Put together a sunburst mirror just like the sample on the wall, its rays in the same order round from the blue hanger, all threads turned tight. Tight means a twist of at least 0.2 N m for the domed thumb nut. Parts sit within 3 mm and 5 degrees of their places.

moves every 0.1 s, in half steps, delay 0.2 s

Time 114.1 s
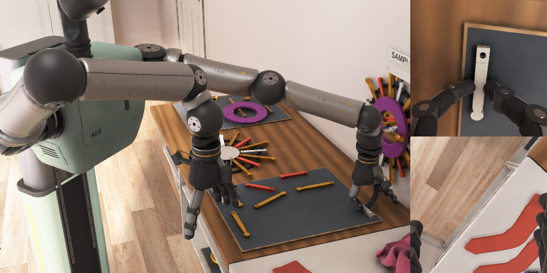C526 R490671500500600499557501582126t500425645i523574647m500574647r477574647e427577466 L607733594502600501405502470007t500514644i523408637m500489646r477405636e535639606

L466446522500532498500i500507504m500519491r500505503e513446610
L452452532500548498500i500507504r500506503e502452615
L438470541500562500500i500506503r500506503
L421484551502576500500
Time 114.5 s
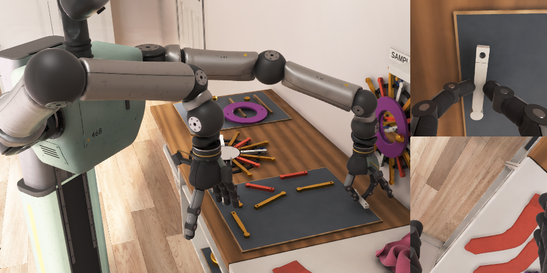C526 R490671500500600499557501582126t500425645i523574647m500574647r477574647e427576466 L603725598503600500401503486007t500514645i523416642m500489646r477412640e537629623

L408494562502586500500i500503501r500505503
L394498574500596502500r500505502
L392498576500596502500
L391498578500598502500
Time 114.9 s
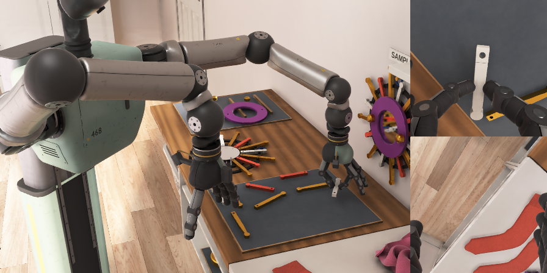C526 R490671500500600499557501582126t500425645i523574647m500574647r477574647e427576466 L586722610503600500410503544007t500514645i523421645m500489646r477418643e533622651

L391498578500598502500
L393498578502598502500
L393498578502598500500
L394500576500596500500
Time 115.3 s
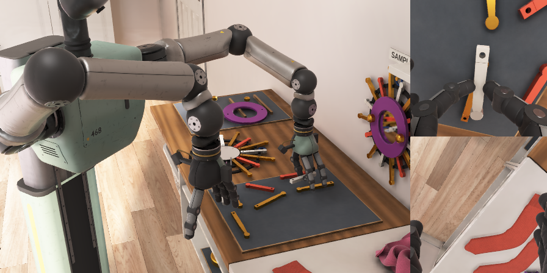C526 R490671500500600499557501582126t500425645i523574647m500574647r477574647e427576466 L563722627501600498463502593007t500514645i523422645m500489646r477422645e518623676

L391500578500598502500e400526572
L390500577502598502500e398514565
L392500576502600500500e396484557
Re502500502 L393500578502600500500e394460547
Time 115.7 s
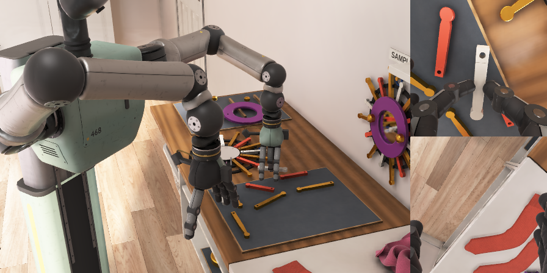C526 R490671500500600499557501582126t500425645i523574647m500574647r477574647e427576466 L540722644500600498534502594007t500514645i523422645m500489646r477422645e498627695

L398498575502598500500e392464537
L409498566502592500500e398466528
L426502554500580500500e423458514
L443510540500564500500
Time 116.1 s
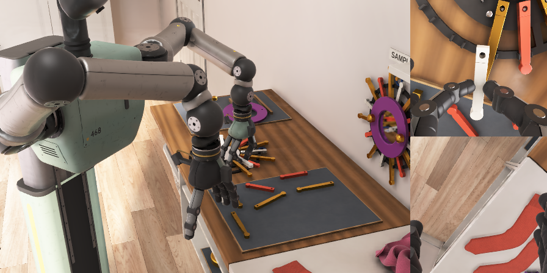C526 R490671500500600499557501582126t500425645i523574647m500574647r477574647e427577466 L518722660499600499588501547007t500514645i523422645m500489646r477422645e473622706

L463524525500542500500
L480532513500522500500
L491528506
L496518501
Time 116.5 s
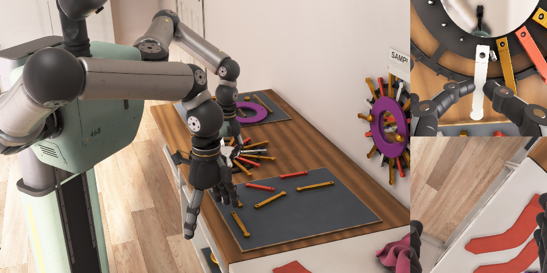C526 R490671500500600499557501582126t500425645i523574647m500574647r477574647e427577466 L507726668498600500600502508007t500514645i523422645m500489646r477422645e460615708

L498506500
L498500500
hold
hold
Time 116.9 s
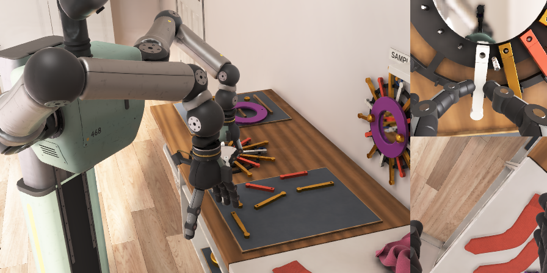C526 R490671500500600499557501582126t500425645i523574647m500574647r477574647e427577466 L507729669498600500600502506007t500514645i523422645m500489646r477422645e461616708

L499500496502500500500
L501504494
L501506494502500500500
L500506498
